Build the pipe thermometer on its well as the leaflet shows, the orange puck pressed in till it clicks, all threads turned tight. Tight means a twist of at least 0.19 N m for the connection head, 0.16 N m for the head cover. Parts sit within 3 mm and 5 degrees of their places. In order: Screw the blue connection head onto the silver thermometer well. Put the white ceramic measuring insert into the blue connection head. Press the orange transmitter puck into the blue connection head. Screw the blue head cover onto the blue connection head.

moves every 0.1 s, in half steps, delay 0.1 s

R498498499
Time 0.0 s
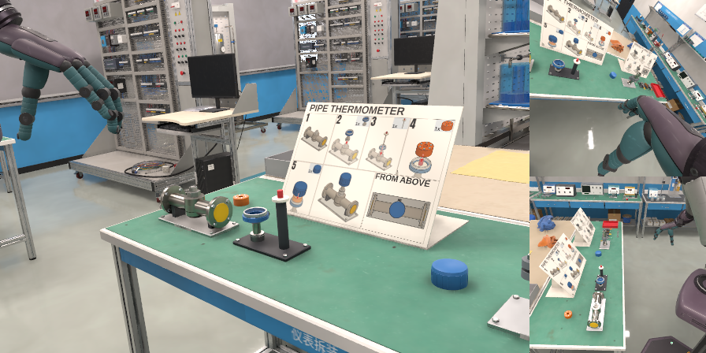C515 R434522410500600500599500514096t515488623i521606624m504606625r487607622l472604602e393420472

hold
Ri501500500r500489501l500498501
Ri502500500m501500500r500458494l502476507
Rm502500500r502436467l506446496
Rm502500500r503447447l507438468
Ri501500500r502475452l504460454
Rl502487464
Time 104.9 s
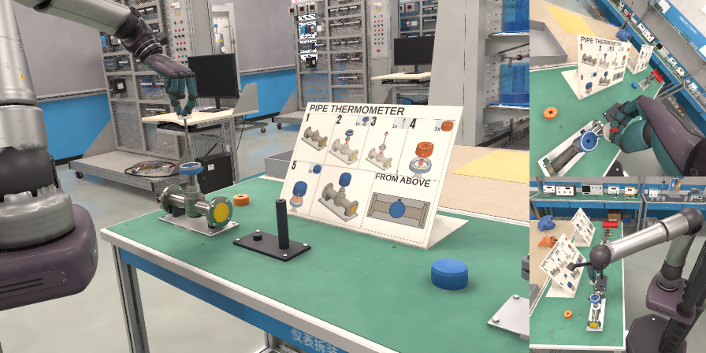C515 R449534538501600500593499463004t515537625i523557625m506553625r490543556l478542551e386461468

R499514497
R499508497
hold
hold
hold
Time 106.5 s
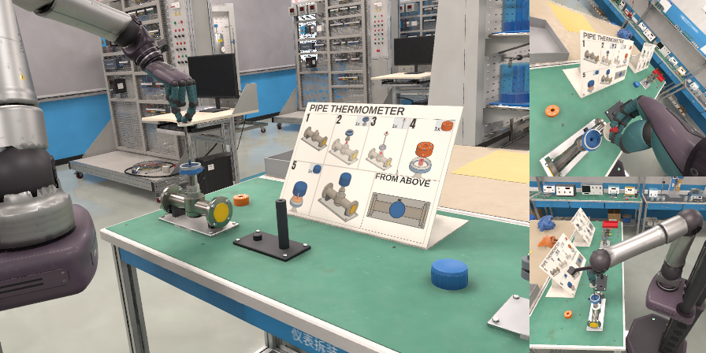C515 R450537538501600500593499463004t515537625i523557625m506553625r490543556l478542551e386462469

R500510496
R499514497
R499514497
R499514497
R499514497
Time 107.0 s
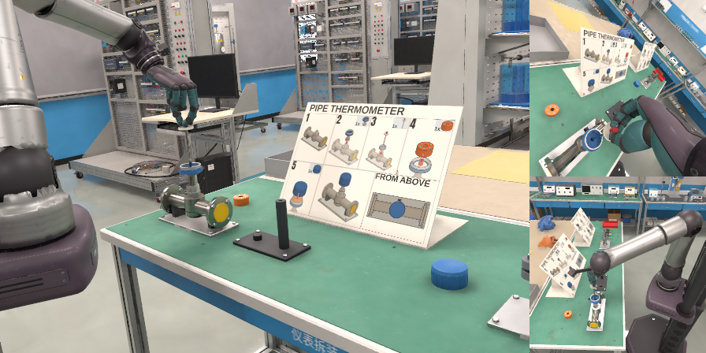C515 R450540538501600500593499463004t515537625i523557625m506553625r490543556l478542551e386462469

R499514497
R499510497
R499506497i500497499m499495497
hold
hold
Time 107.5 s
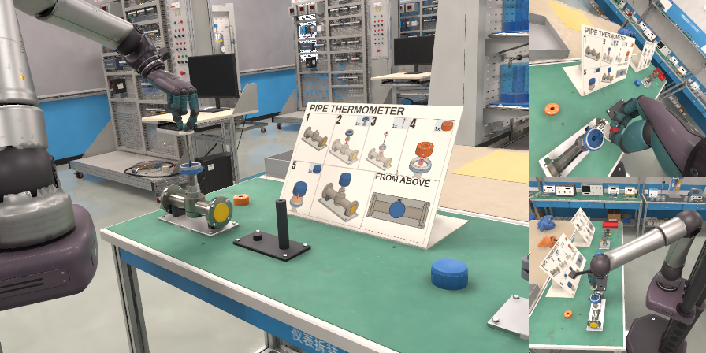C515 R450542538501600500593499463003t515537625i524557625m506553625r490543556l478542551e386462470

hold
R499512497
R499526497
R499546497
R499558497
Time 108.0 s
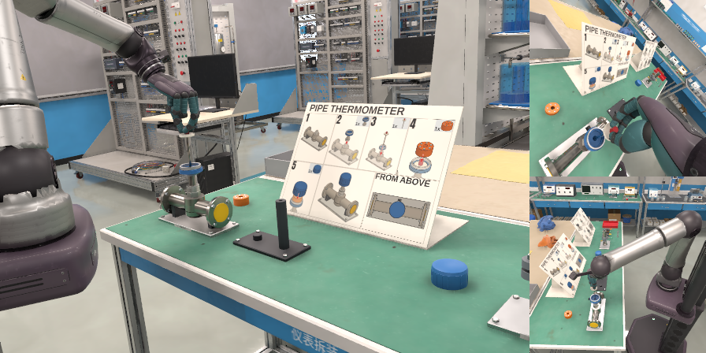C515 R450546538501600500593499463003t515537625i524557625m506552625r490543556l478542551e386463471

R499568497
R499572497
R499570497e486520538
R499562497
R499550497t499508497i499496498
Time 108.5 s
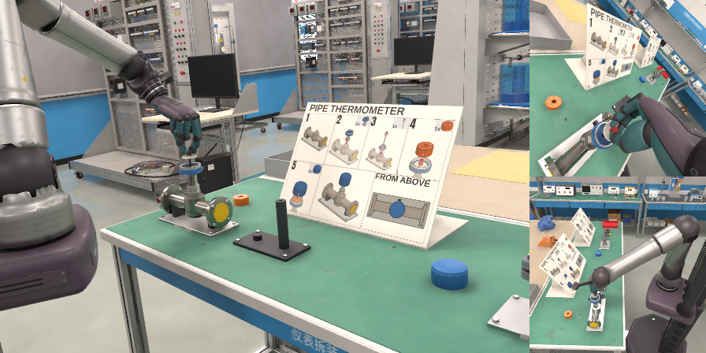C515 R450560538501600500593499463003t515537624i524557625m506552625r490543556l478542551e384466478

R499538497t499507498
hold
Ri499496499
Rm500496499
hold
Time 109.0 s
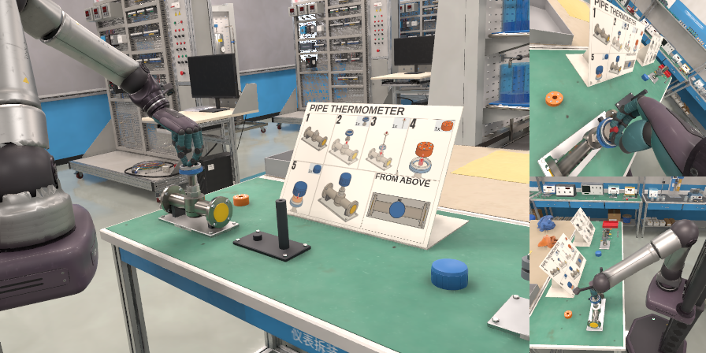C515 R450564538500600500593500463003t515537624i524557625m506552625r490543556l478542551e383467481

hold
hold
Rt500504499i500498499m500498499
Rt500501500i500501500m500501500
Rt500498500i500502500m500502500
Rt500496500i500504500m500504500
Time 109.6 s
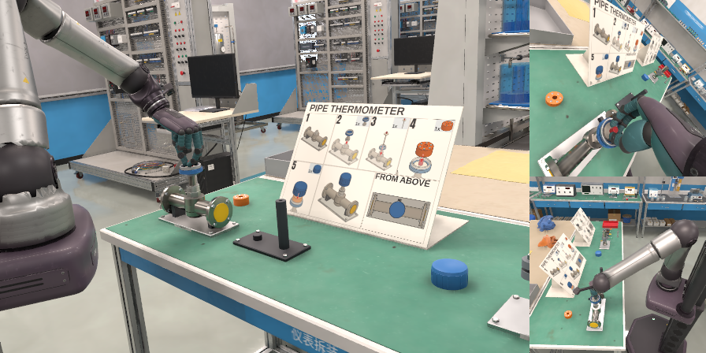C515 R450565538500600500593499463005t515536625i524558625m506553625r490543556l478542551e383467481

Rt500490500i500511500m500514500r500499502l500499501
Rt500479499i500522500m500521499r500497503l501498505
Rt500477499i500522500m500523500r500498506l500499503
Rt500476500i500521501m500522501r500499504l501499506
Rt500475501i501521501m501521501l500499504
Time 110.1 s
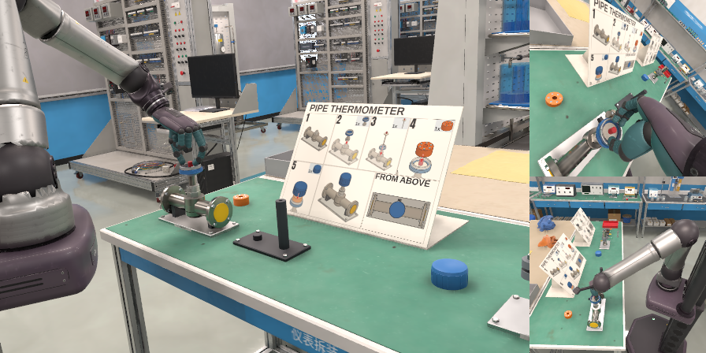C515 R450564538501600500593499462039t515524623i523578625m506578625r490540561l478540555e383467480

Rt500475500i500509500m501510500r500500502
Rt500475500i500499500m500501500r500500502
R491506504t501474499r500500502l501500501
R491496504t501474499i500496500m500496500r500500502l501500501
R489482503t501472499m500498500r500500502
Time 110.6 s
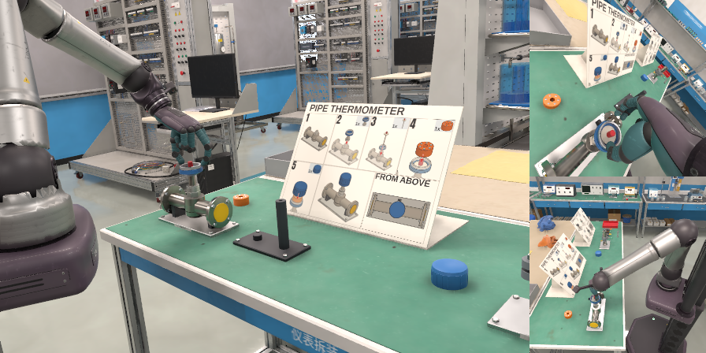C515 R451564537501600500593499462051t515518622i524584625m506584625r490540564l479539559e383467481

R490458505502496501500t502472499r500500502
R502434504500492500500t500505501
R517444518500488500500t499515502
R536484541500484500500t499517502
R553530563500482500500
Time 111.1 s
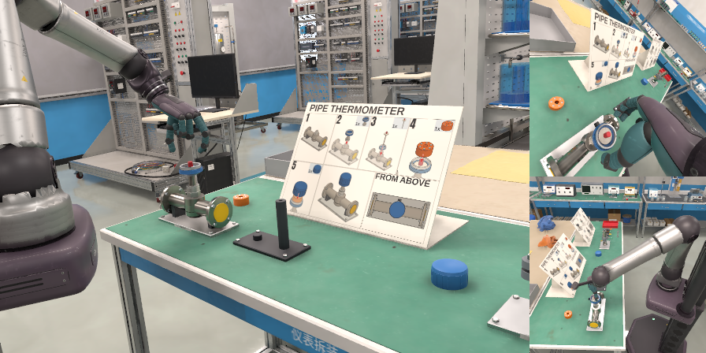C515 R452555541500600500595500468062t515506624i524583625m506583625r490540566l479539559e385466478

R564564576500480500500
R568580581500478500500
R568588581502478501500
R568592581502478501500
R567592578503478499500
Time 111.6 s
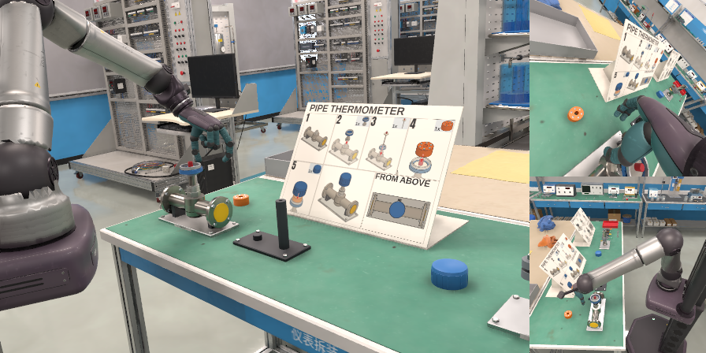C515 R465570557500600499598500482058t515510624i524583625m506583625r490540566l479539559e391477496

R563588573503478499500
R556582567503480499500
R545574553503484499500
R531568538501486498500
R518558520501490498500
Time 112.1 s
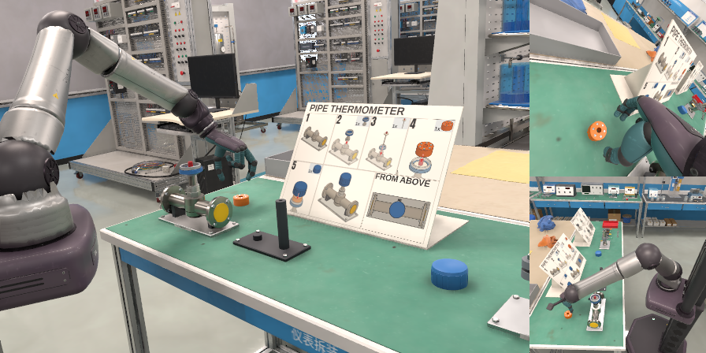C515 R476587570500600500600500494058t515510624i524583625m506583625r490540566l479539559e400489509

R508546510500492500500
R505530503
hold
hold
hold
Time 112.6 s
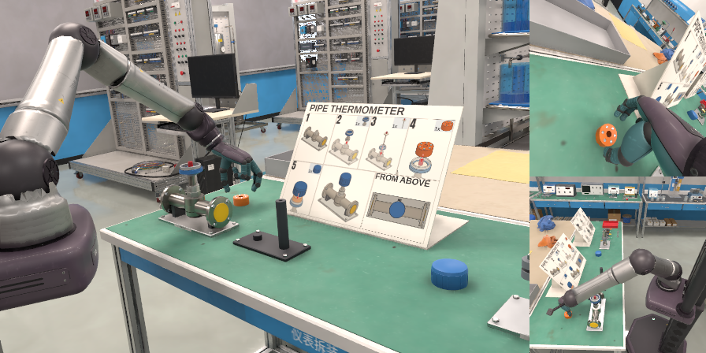C515 R477593571500600499600500498058t515510624i524583625m506583625r490540566l479539559e402493511

hold
R495514497
R494528499
R494536499
R497532498
R498520496
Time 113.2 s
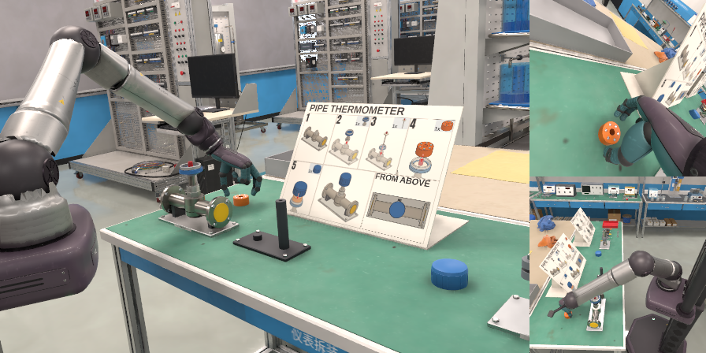C515 R476597572500600499600500498058t515510624i524583625m506583625r490540566l479539559e401496513

R499512497
hold
Rt500506500i500494500m500494500
R499498497t500512500i500488500m500488500
Ri500488500m500488500
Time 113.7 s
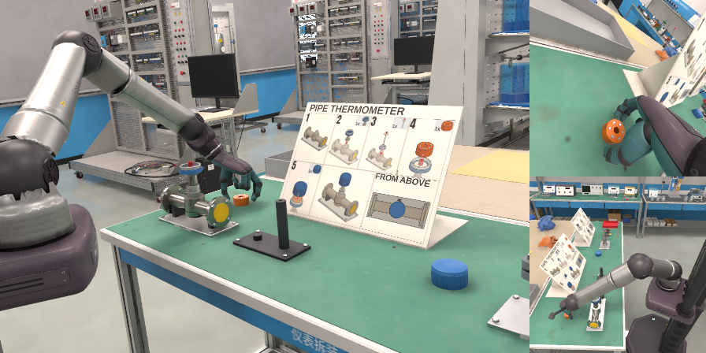C515 R476600572500600499600500498053t515513624i524580625m506581625r490540566l479539559e401497514

Rt500502500i500497500m500497500
Rt500504500i500499500m500499500
Rt501513498i499496499m500497498r500500497l500500497
Rt501520496i499492498m500492497
Rt501517496i499491498r500500497l501500497
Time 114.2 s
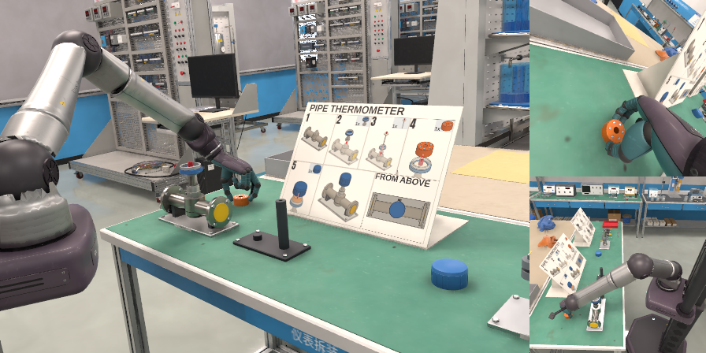C515 R476600571500600499600500498038t515521624i524574625m506574625r490540563l479539557e401497514

Rt501519496i499488498m500489498r500500497l501501498
Rl501501498
Ri499489498r500500497l500500498
Rr500500497l500500498
hold
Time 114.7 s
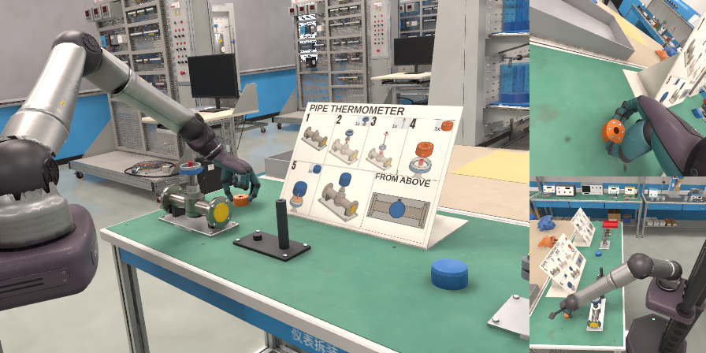C515 R476600571500600499600500498037t515520624i524572625m506573625r490540560l479540554e401497514

Rt502519495r500501497l500501498
hold
hold
R499480497r499501499l500501499
R498462496
R492436490
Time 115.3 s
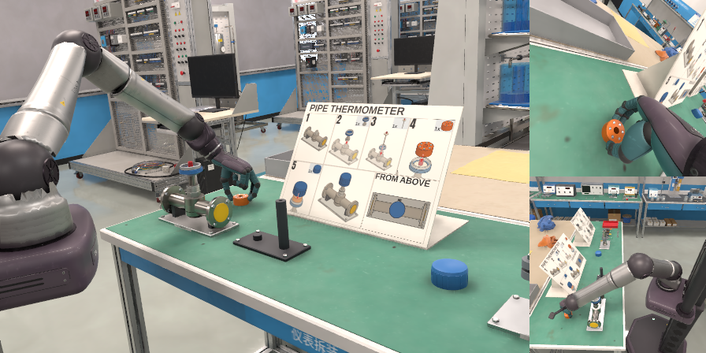C515 R476598571500600499600500498037t515520624i524572625m506573625r490542557l478541552e401495513

R484422483r500501499l500500499
R473406467
R459400452
R448392440
R441390431
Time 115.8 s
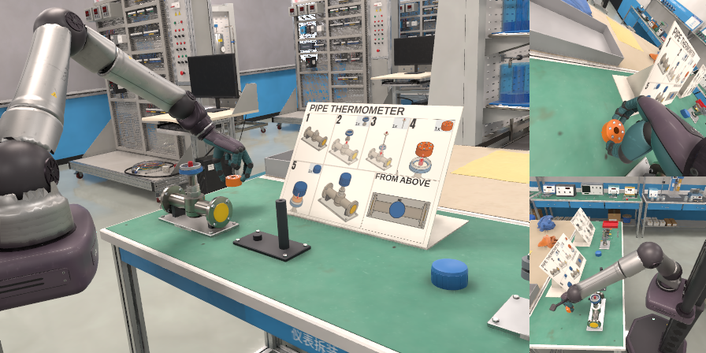C515 R471580565500600500600500498037t515520624i524572625m506573625r490542556l478541551e396483503

R439388428
R437388427
R438390425
R437398422
R440414421
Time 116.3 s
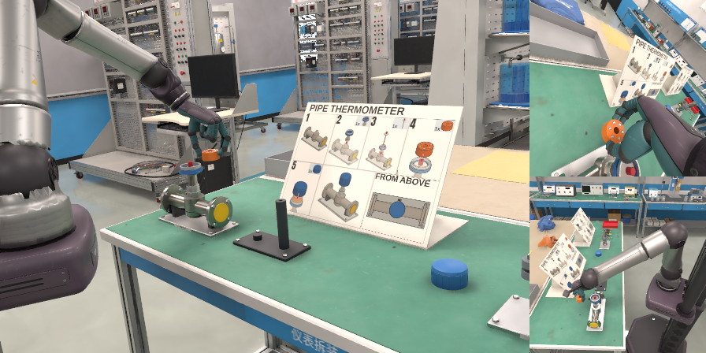C515 R458558551500600500600500498037t515520624i524572625m506573625r490542556l478541551e389467481

R444436424
R455472435
R466506449
R480526467
R490530482
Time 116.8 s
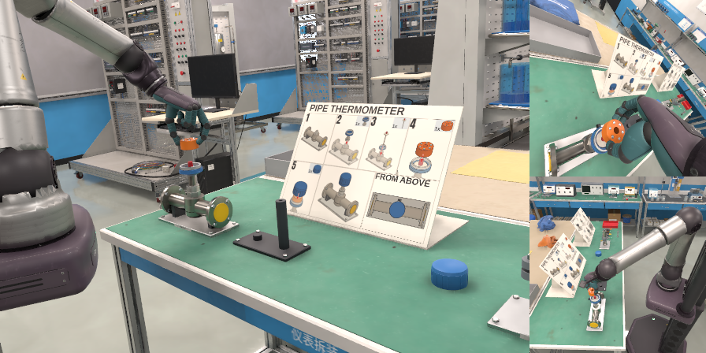C515 R450553539500600500600500498037t515520624i524572625m506573625r490542556l478541551e388461466

R496522491
R499516495
R499508497
hold
hold
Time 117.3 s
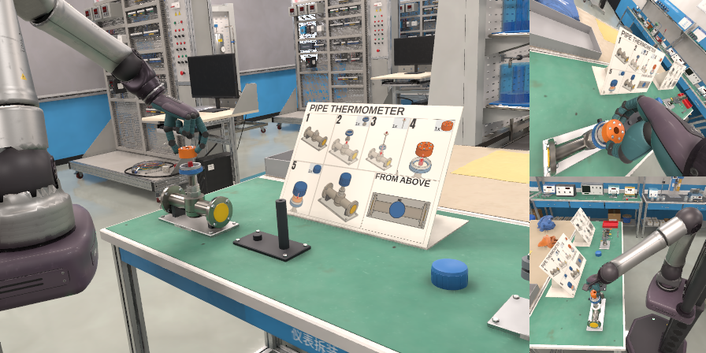C515 R449556538500600500600500498037t515520624i524572625m506573625r490542556l478541551e387461467

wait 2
R501502498
R503504499
R503510499
R501512498
R499514497
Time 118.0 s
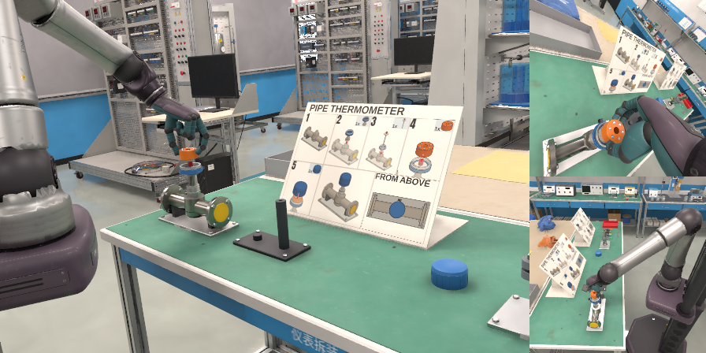C515 R450558539500600499600500498037t515520624i524572625m506573625r490542556l478541551e387461468

R499512497
R499514497
R499514497t503519496m500490497r500501500
R499514497
R499514497
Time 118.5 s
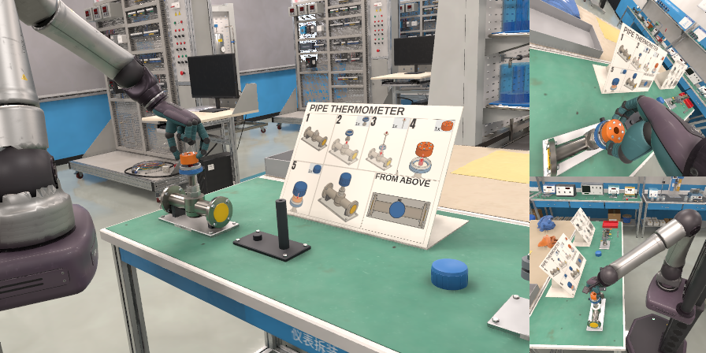C515 R450561539500600499600500498037t516520624i524572625m506573625r490543556l478541551e387462470

R501514498
R501512498
R499510497
hold
hold
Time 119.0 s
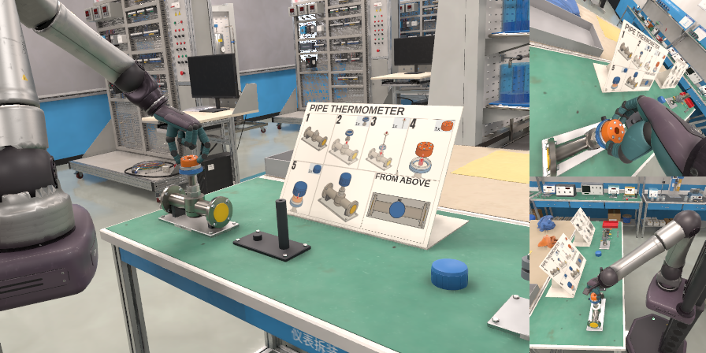C515 R450563538500600500600500498037t516520624i524572625m506572625r490543556l478541551e387463471

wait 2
R498506499t502529492i498486497m499486495
R498510499t503533489i498484496m499484494
R498514499t503534489i498482496m499483494
R499516497
R499518497
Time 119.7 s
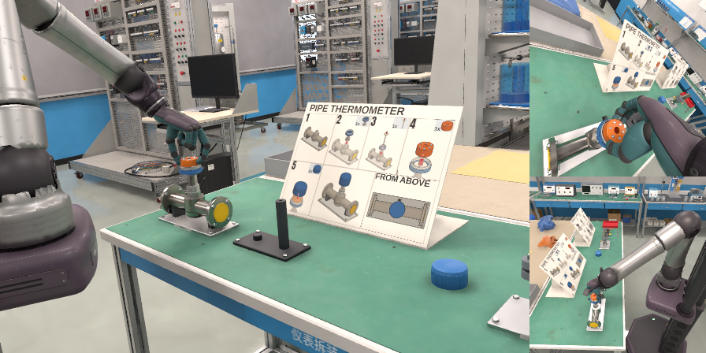C515 R450563539500600500600500498036t515521624i524572625m505572625r490543556l478541551e386463472

R499520497
R499520497
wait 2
R498508499
R499500497t502526493i498488497m500488497
R499498497t500509498i499496499m500496499
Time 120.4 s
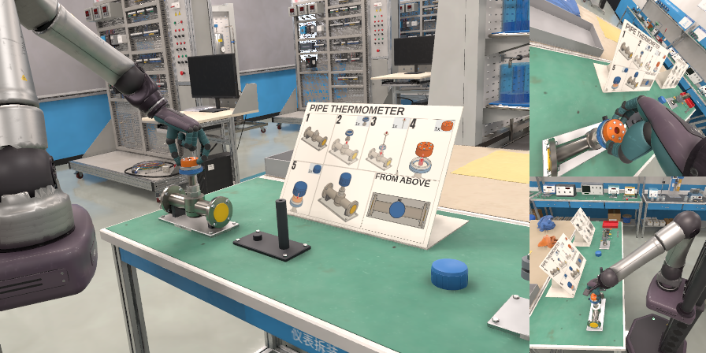C515 R450564539500600500600500498036t515521624i524572625m505572625r490543556l478541551e386463472

R499498497t500499500i500501500m500501500
Rt500497500i500503500m500503500
Rt500495500i500504500m500504500
Rt500483500i500517500m500517500r500498503l501499504
Ri500517500m501518500l500499503
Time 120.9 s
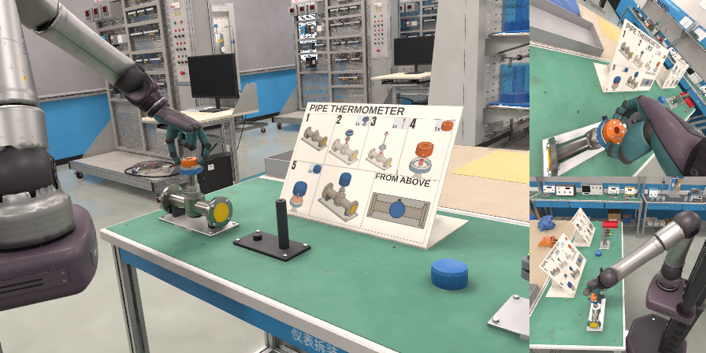C515 R450564539500600499600500498050t515514624i524579626m505579625r490543556l478541551e387463472

Rt500488500i500512500m501512500r500498507l501498506
Rt500497500m501503500r500500504l500499503
Rr500499503l500500503
R498496499r500500502l500500502
R499480497r500500502
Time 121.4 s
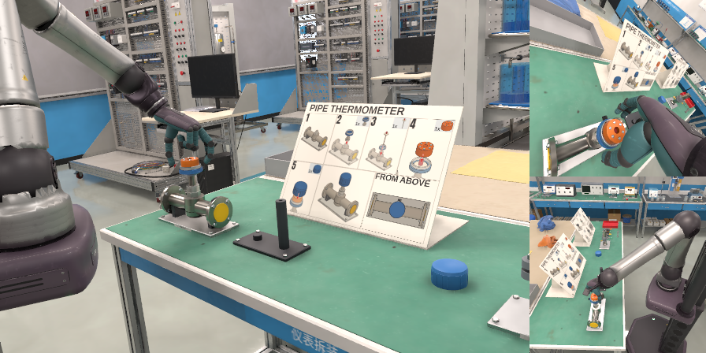C515 R450563539500600499600500498072t515503624i524591625m506590625r490541563l478540557e387463472

R502462497502498501500r500500502l501500502
R512442488502494501500r500500502
R527434474500490500500l501500501
R554448453500486500500
R581472432500484500500
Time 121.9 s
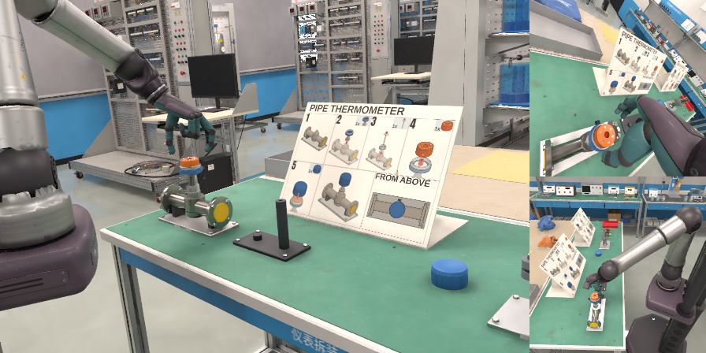C515 R453554536500600500600500502072t515503624i524591626m506590625r490541565l479539559e390459463

R600498416500482500500
R610514408500480500500
R614524405500480500500
R614528405501480498500
R614530405501480498500
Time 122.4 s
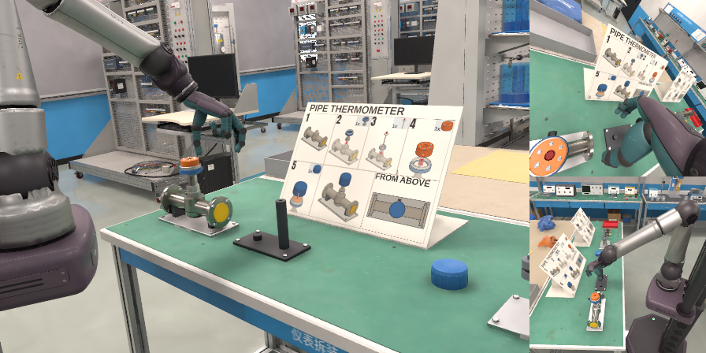C515 R475556519499600500599501516072t515503624i524591626m506590625r490541565l479539559e396458457

R615530404501480498500
R615530404501480498500
R615532404501480498500e565508516
R613530407501480498500e575510511
R610530408501480498500e586512501
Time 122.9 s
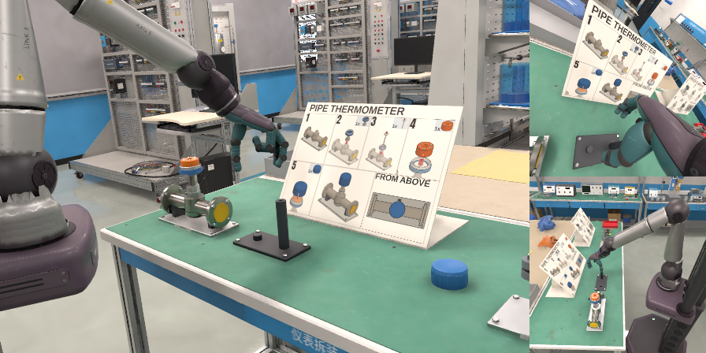C515 R497563501499600500596501529072t515503624i524591626m506590625r490541565l479539559e407459459

R610530408499480497500e597516487
R612530404499480497500e605520473
R615530404501480498500e613524456
R615532404501478498500e615530441
R615532404501478498500e615538430
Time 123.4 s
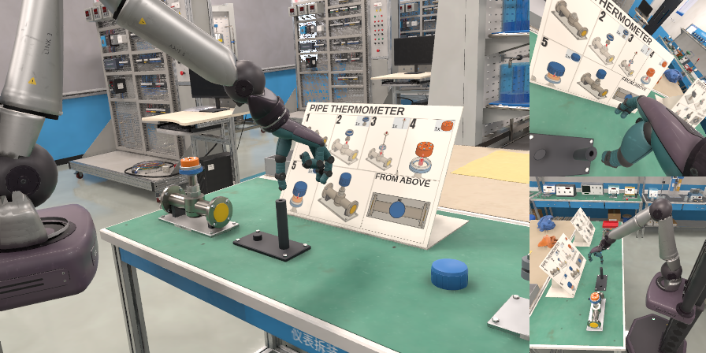C515 R519569483499600499591501542072t515503624i524591626m506590625r490541565l479539559e428463454

R613532403501478498500e612544428
R613530403501480498500e606552429
R615532404501480498500e603560434
R615532404501480498500e601570437
R614532405501480498500e597578440
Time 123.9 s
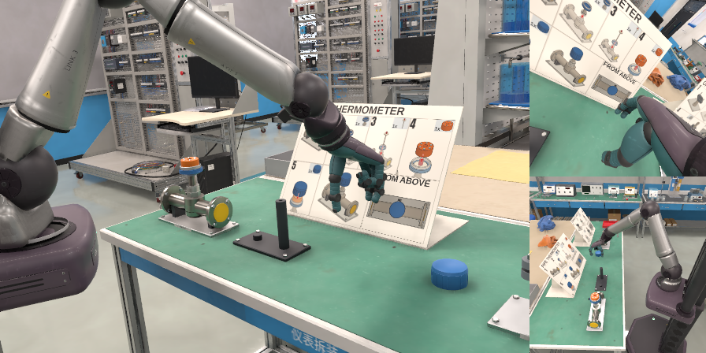C515 R542576464499600499584501555072t515503624i524591626m506590625r490541565l479539559e449473441

R612532404501480498500e595586443
R610532408501480498500e592596446
R603532411501482498500e586600451
R595532420501482498500
R574536435501484498500
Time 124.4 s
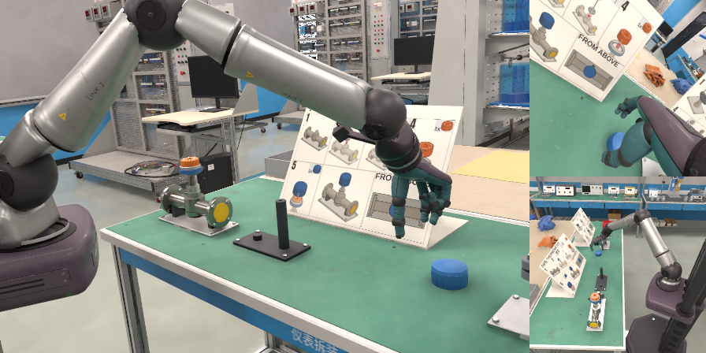C515 R564582446500600500575500566072t515503624i524591626m506590625r490541565l479539559e467491431

R555542452501488498500
R532542470500492500500
R517538484
R506526494500496500500
hold
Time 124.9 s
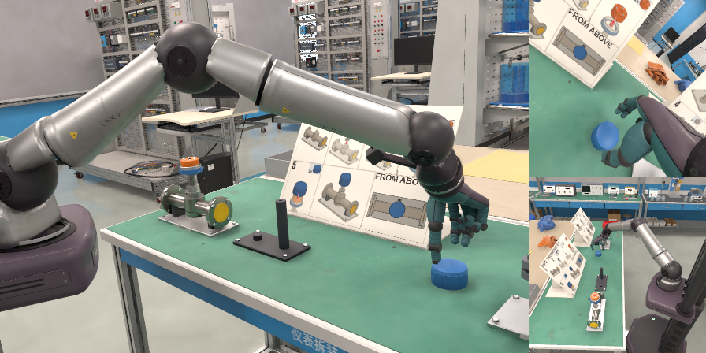C515 R572590440499600500571501570072t515503624i524591626m506590625r490541565l479539559e474504427

hold
hold
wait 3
R496498502
hold
hold
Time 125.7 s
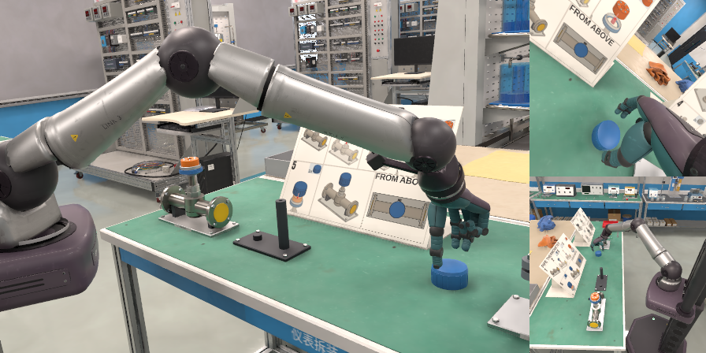C515 R572591440499600500571500571072t515503624i524591626m506590625r490541565l479539559e474505426

hold
hold
R499512502
R499524502
R499536502
R500538500
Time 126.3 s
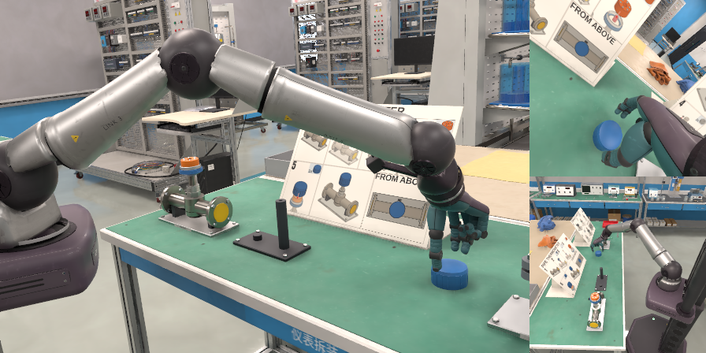C515 R572594440499600500571500571072t515503624i524591626m506590625r490541565l479539559e475506426

R498532499
R498526499
hold
hold
hold
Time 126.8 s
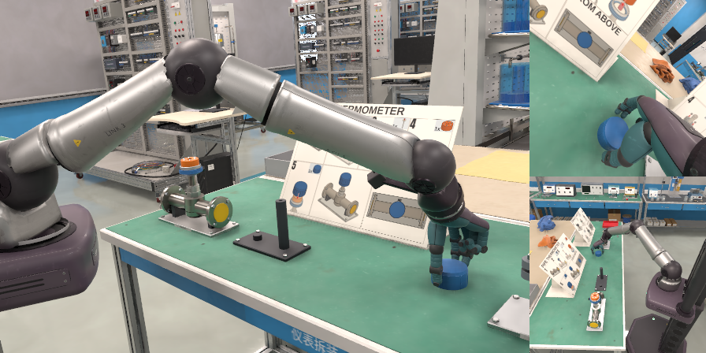C515 R572599440499600500571500571072t515503624i524591626m506590625r490541565l479539559e476509426

Rt500506500i500495500m500494500
Rt500512500i500488500m500488500
Rm500488500
Rt500501500i499500500m500499500
Rt500505500i499500500m500499500
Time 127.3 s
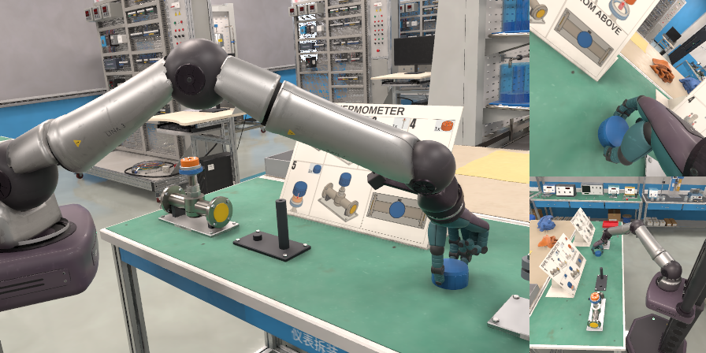C515 R572599440499600500571500571056t515511625i524581626m506581625r490541565l479539559e476509426

Rt501512499i499497500m500496499r500500497l500500497
Rt501518498i500492499m500492498
Rt501515498
Rt500517498i500490499m500489498r500500497l501500498
R497498501l501501498
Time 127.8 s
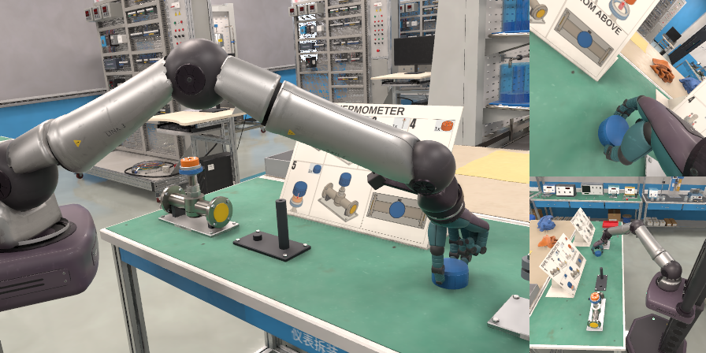C515 R572599440499600500571500571053t515514624i524581625m506582625r490541562l479539556e476509426

Rr500500497l501501498
Rr500500497l500500498
hold
Rt501518497i499492499r500501497l500500498
hold
hold
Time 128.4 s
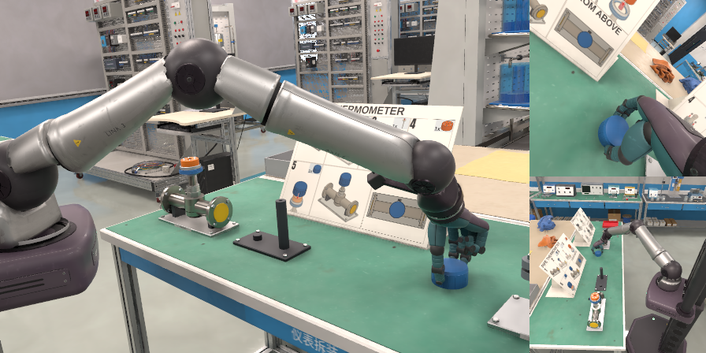C515 R572599440499600500571500571053t515513624i524580625m506581625r490541557l479540552e476509426

R497480501498494499500r499501499l500501499
R493462503498486499500
R483440513499470497500
R466430526500456500500
R439434547502438501500
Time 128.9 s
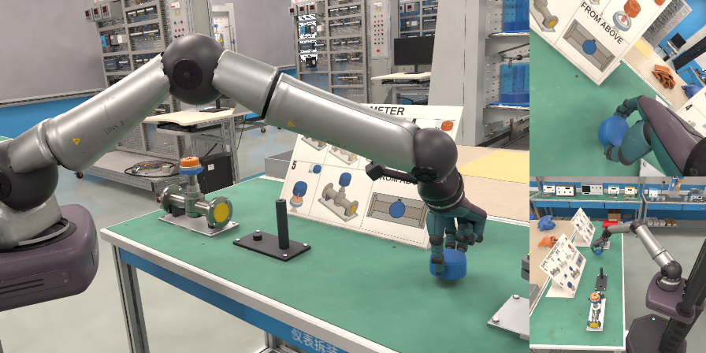C515 R570592442500600500561500579053t515513624i524580625m506581625r490542556l478541552e475506425

R417440567502426501500
R398450579500418500500
R389452587500412500500
R384454591500410500500e480458530
R383454593501408503500
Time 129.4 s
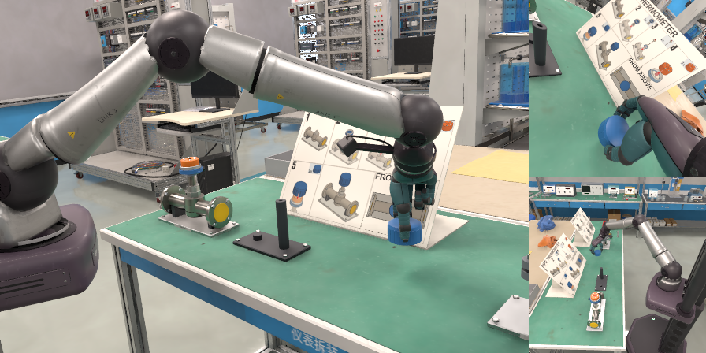C515 R552582456501600499511500599053t515513624i524580625m506581625r490542556l478541552e470497427

R383456593501408503500
R381454592501408503500
R382454590501408503500
R381454592501408503500t502518497r500501499l500501499
R384456591499408502500
